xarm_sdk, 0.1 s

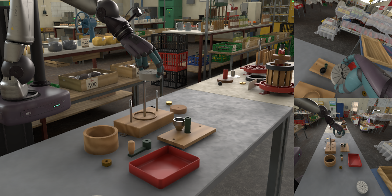R 524 218 247, 2 33 -95, 100 -9 -1, 68, tips 15 6 124, 24 89 125, 6 90 125, -10 42 56, -22 42 51. Base. Camera 1155 -554 446, -62 74 -28, 77 64 -1
arm.set_servo_cartesian([524.4, 218.4, 246.9, -179.2, -19.0, 84.8])
arm.set_gripper_position(603)
arm.move_thumb(15.0, 6.1, 124.5)
arm.move_index(24.2, 88.7, 125.5)
arm.move_middle(6.3, 89.5, 125.2)
arm.move_ring(-10.5, 42.4, 56.1)
arm.move_little(-21.9, 41.6, 51.4)
base.move(0.0, 0.0, 0.0)

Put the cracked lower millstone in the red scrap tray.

arm.set_servo_cartesian([554.4, 192.9, 237.1, -179.6, -18.8, 96.2])
arm.set_gripper_position(473)
arm.move_thumb(16.1, 24.1, 123.5)
arm.move_index(23.5, 80.5, 125.6)
arm.move_middle(6.3, 80.2, 124.2)
arm.move_ring(-10.2, 42.3, 56.1)
arm.move_little(-21.4, 41.2, 51.7)
base.move(-0.1, -0.1, 0.0)
